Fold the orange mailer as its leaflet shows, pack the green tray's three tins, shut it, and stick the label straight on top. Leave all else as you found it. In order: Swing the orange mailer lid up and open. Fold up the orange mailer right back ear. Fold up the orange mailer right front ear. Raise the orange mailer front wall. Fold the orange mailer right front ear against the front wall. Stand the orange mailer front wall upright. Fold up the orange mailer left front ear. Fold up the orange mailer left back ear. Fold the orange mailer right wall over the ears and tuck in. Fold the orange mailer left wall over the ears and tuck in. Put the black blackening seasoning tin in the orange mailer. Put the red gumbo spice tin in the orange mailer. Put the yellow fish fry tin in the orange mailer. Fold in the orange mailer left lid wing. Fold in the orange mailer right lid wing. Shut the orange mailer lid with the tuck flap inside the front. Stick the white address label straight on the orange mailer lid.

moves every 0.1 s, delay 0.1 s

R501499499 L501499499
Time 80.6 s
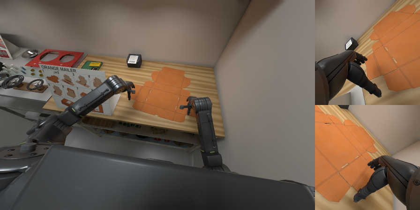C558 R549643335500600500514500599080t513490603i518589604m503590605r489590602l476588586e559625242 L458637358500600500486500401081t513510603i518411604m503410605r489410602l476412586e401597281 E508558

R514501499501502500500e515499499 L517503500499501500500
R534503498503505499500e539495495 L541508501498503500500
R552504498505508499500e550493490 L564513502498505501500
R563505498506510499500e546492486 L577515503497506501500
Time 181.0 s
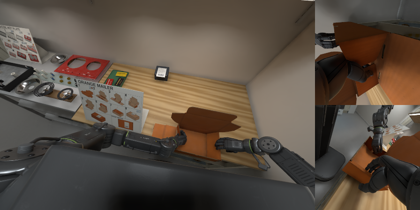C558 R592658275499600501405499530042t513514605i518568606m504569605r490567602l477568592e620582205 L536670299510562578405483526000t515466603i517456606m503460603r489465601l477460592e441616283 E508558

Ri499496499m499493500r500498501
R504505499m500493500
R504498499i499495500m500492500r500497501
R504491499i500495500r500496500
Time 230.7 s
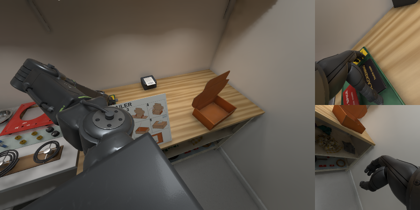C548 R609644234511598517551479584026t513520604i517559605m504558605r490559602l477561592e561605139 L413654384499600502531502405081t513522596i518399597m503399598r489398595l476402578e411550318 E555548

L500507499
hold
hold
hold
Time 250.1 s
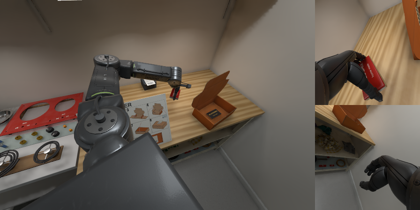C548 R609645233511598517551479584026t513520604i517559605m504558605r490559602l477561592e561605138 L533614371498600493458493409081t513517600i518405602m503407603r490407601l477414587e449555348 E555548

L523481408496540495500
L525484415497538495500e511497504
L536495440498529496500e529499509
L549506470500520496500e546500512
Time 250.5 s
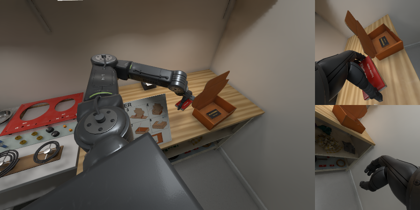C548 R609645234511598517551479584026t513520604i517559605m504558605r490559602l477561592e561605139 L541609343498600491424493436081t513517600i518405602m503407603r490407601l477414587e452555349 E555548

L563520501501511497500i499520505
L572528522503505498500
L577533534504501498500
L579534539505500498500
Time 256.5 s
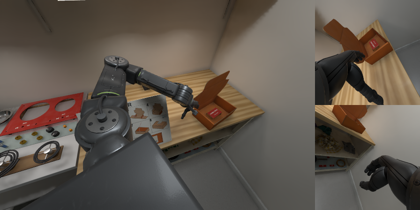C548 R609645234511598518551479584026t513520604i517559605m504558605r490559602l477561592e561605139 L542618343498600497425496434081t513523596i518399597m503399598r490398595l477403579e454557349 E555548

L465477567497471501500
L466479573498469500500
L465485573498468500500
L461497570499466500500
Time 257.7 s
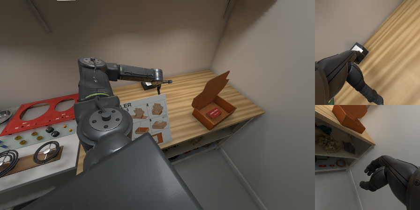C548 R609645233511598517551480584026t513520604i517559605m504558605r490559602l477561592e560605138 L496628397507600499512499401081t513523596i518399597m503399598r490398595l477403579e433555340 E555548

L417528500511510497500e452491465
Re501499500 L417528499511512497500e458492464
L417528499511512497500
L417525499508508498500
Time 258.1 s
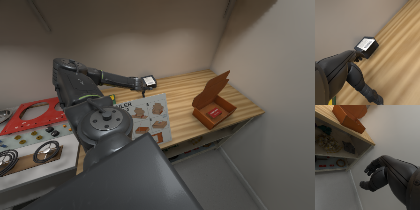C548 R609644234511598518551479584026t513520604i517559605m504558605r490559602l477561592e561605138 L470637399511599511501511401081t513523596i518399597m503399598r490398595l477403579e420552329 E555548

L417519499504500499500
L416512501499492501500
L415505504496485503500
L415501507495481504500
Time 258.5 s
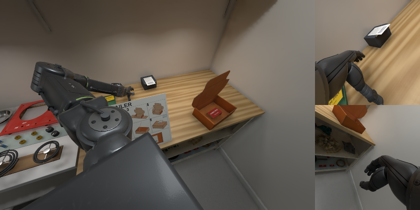C548 R609644234511598518551479584026t513520604i517559605m504558605r490559602l477561592e562605138 L444642399510599513505513401081t513523596i518399597m503399598r490398595l477403579e414551322 E555548

L415499509494479505500
L416498509494478505500
L417498509494477505500
L425503508494480505500
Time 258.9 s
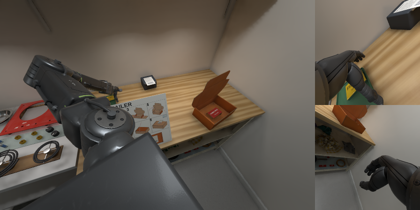C548 R609644234511598518551479584026t513520604i517559605m504558605r490559602l477561592e562605138 L416642402503600508527506404081t513523596i518399597m503399598r490398595l477403579e416547325 E555548

L440512507496484504500
L460516505497489504500
L479512503
hold
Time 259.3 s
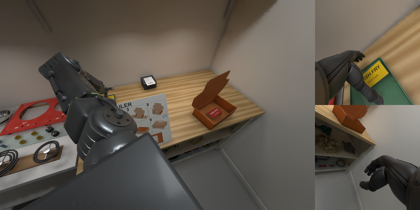C548 R609644233511598517551479584026t513520604i517559605m504558605r490559602l477561592e561605138 L399647404499600503541503409081t513523596i518399597m503399598r490398595l477403579e422549331 E555548

L498501500
hold
hold
L499502499t500498502i500504503m500502502r500502502l500503502
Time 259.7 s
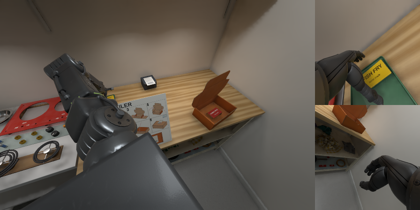C548 R609644233511598517551479584026t513520604i517559605m504558605r490559602l477561592e561605138 L399647404498600503542504409081t513523596i518399597m503399598r490398595l477403579e423550332 E555548

L499504499500499500500t500492505i500509506m500508505r500508505l500508506
L500506499t500488507i500513507m500512507r500512507l500510507
L500506499i500515505m500513505r500512505l500510506
L500506499t500493503i500514503m500512503r500512503l499505503
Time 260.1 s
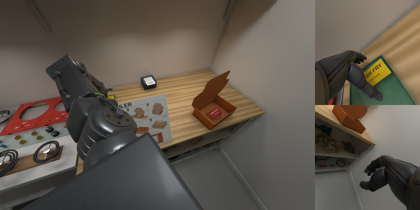C548 R609644233511598517551479584026t513520604i517559605m504558605r490559602l477561592e562605138 L399649404498600503542503409081t513513602i518412604m503410605r490409601l477416588e423551333 E555548

L500506499t500491502i500508501m500511501r500510501l499504502
L500505499t500490501i500504500m500505500
L500505499t500495501i500501500m500499500r500504500
L501505499t500495502i500504501m500503500
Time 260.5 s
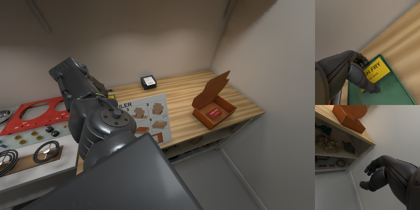C548 R609644233511598517551479584026t513520604i517559605m504558605r490559602l477561592e562605138 L399651404498600503542504410071t513503605i518421605m503418605r490420602l477420590e424553333 E555548

L501504499t500498500i499500500m500502500
L501504499i500499500
L500504499
L500506498
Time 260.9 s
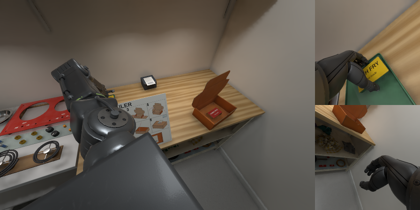C548 R609644233511598517551479584026t513520604i517559605m504558605r490559602l477561592e561605138 L399653404498600503542503409067t513500605i518421605m503420605r490420602l477420590e424555333 E555548

L500507499
L500507499501500500500e506506504
L500506499e507505505
hold
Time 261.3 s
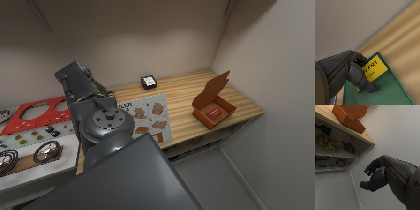C548 R609645234511598518551479584026t513520604i517559605m504558605r490559602l477561592e561605139 L398655405499600504543504410068t514501604i518420605m503420605r490420602l477420590e426557335 E555548

hold
Lt498500500
hold
hold
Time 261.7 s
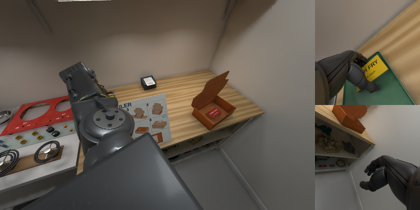C548 R609645234511598518551479584026t513520604i517559605m504558605r490559602l477561592e561605139 L398655405499600503543503410068t514501604i518420605m503421605r490420602l477420590e426558336 E555548

L502504499501501501500
hold
Lt497500501
hold
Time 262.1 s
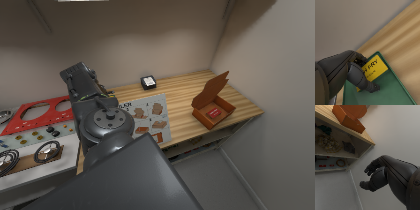C548 R609645234511598518551479584026t513520604i517559605m504558605r490559602l477561592e561605139 L398655405500600502543502410068t514501605i518420605m503421605r490420602l477420590e427558337 E555548

Lt498493500i500505500m500505500r500506500l500503501
L502502499t498490500i500511500m500511500r500511500l500508502
Li500512500m500512500r500512500l500512502
Lt499487500i500511500m500512500r500512500l500514501
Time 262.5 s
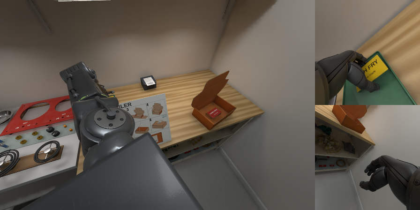C548 R609645234511598518551479584026t513520604i517559605m504558605r490559602l477561592e561605139 L398655405500600502542502409057t514499604i518430605m503429605r490430602l477428592e426558337 E555548

Li500505500r500505500l500505500
L501502501t498499500i500499500m500502500r499500500l500504500
Lt499490501i500504500r500501500
Lt499481500i500509499m500503499
L501498500503500501500t500473498i500512498m500505499r500503499
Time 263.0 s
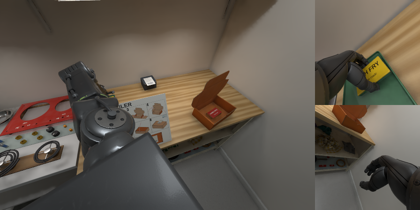C548 R609645234511598518551479584026t513520604i517559605m504558605r490559602l477561592e561605139 L398655405499600503542503409053t514500604i518434606m503434605r489434602l477436592e426558336 E555548

L501491499507501502500i499510498r500503499
L502481499511502502500t500473498i499511498m500506499l500502500
L504469497514502501500i500513498
L515463496514503501500
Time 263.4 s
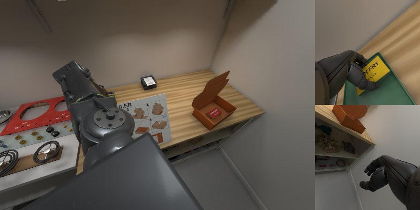C548 R609644233511598517551480584026t513520604i517559605m504558605r490559602l477561592e561605138 L399652404498600509541509409051t514497604i517434605m503434605r489434602l477438592e420554329 E555548

L532464496513502501500i500513498
L537472498509502501500
L528484500
hold
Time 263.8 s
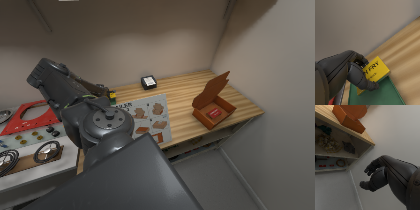C548 R609645234511598518551479584026t513520604i517559605m504558605r490559602l477561592e561605139 L407642404497598522539521410051t514497605i518434605m503434605r489434602l477438592e414549323 E555548

L505497500
L501498499501500499500
hold
hold
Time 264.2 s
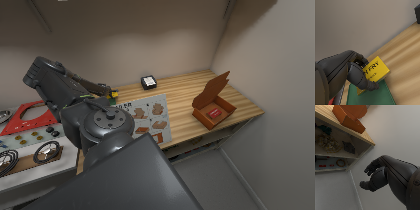C548 R609644233511598517551479584026t513520604i517559605m504558605r490559602l477561592e561605138 L409641404497597523539522411051t514497605i518434605m503434605r489434602l477438592e414549322 E555548

hold
L528501498502505497500e500501500
L556502496505510495500e499504499
L578503495507514493500
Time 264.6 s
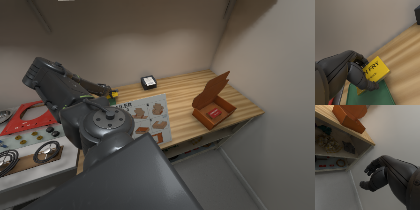C548 R609644233511598517551479584026t513520604i517559605m504558605r490559602l477561592e561605138 L413641404499597524537523410051t514497605i518434605m503434605r489434602l477438592e414549322 E555548

L586502495509515492500
L589502495509516491500
L590502495508516491500
L590499496506514492500
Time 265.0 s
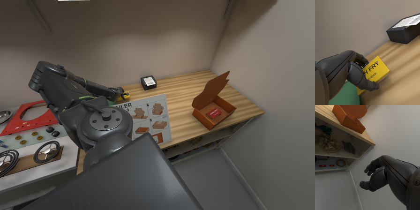C548 R609645234511598517551479584026t513520604i517559605m504558605r490559602l477561592e561605139 L440643403512594532524529407051t514497605i518434605m503434605r489434602l477438592e415554325 E555548

L589494497504511493500
L587486500498503495500
L587478502492496498500
L586473503486492500500
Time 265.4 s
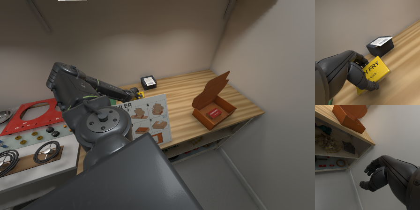C548 R609645233511598517551479584026t513520604i517559605m504558605r490559602l477561592e561605138 L469641403521592533518530406051t514497605i518434605m503434605r489434602l477438592e423556333 E555548

L587471501483490501500
L586469500482490502500
L585468498482491502500
L576467487484499503500
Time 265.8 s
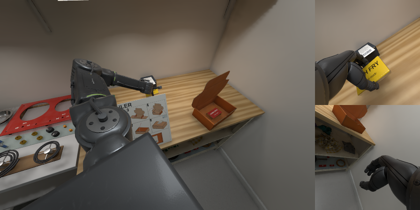C548 R609645233511598517551480584026t513520604i517559605m504558605r490559602l477561592e561605138 L496632404517597519528514405051t514497605i518434605m503434605r489434602l477438592e439557343 E555548

L566465472487510504500
L552463453491524505500
L541462438494534505500
L534463429495541505500
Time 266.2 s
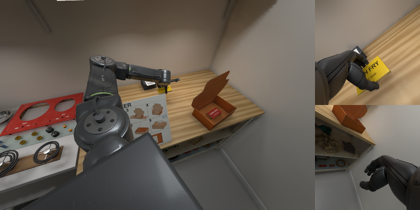C548 R608645233511598517551480584026t513520604i517559605m504558605r490559602l477561592e560605138 L517621394514599504516501401051t514497605i518434605m503434605r489434602l477438592e444556346 E555548

L532466426496542504500
L532478425497538502500
L533492424497531499500e506497504
L535508423498523496500e518499509
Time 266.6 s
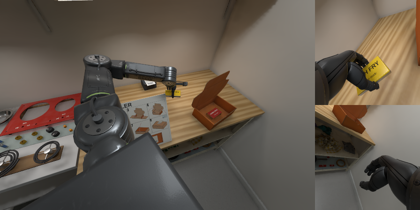C548 R609645233511598517551479584026t513520604i517559605m504558605r490559602l477561592e561605139 L528611371509599495473498404051t514497605i518434605m503434605r489434602l477438592e443555346 E555548

L536519422498518494500e529501511
L536526423498515493500
L538528427498514493500
L543527444499514495500
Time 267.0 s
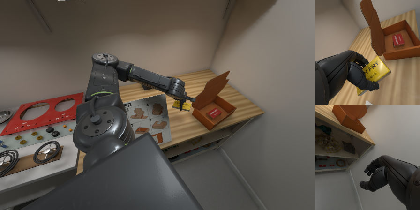C548 R609645233511598517551480584026t513520604i517559605m504558605r490559602l477561592e561605138 L540617347513599492453498411051t514497605i518434605m503434605r489434602l477438592e454555349 E555548

L551524467501515497500
L560522497503515500500e560506506
L567519522505516502500e562501502
L572517537506516504500
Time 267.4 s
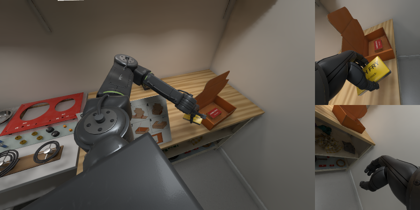C548 R609645233511598517551479584026t513520604i517559605m504558605r490559602l477561592e561605139 L557625337513599491440500420051t514497605i518434605m503434605r489434602l477438592e473558352 E555548

L574515545507516504500
L575514547508516504500e565502489
L575514548508516503500e568505483
L575514549508517503500e574508475
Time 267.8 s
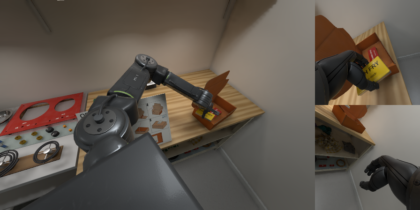C548 R608644233511598517551480584026t513520604i517559605m504558605r490559602l477561592e560605138 L581631351505600495426501433051t514497605i518434605m503434605r489434602l477438592e494558349 E555548

L571513546508516503500
L552507534507511501500
hold
L510499509
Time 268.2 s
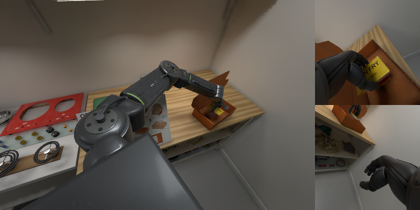C548 R608645233511598517551480584026t513520604i517559605m504558605r490559602l477561592e560605138 L601636364500600501416501446051t514497605i518434605m503434605r489434602l477438592e512562341 E555548

hold
hold
hold
hold
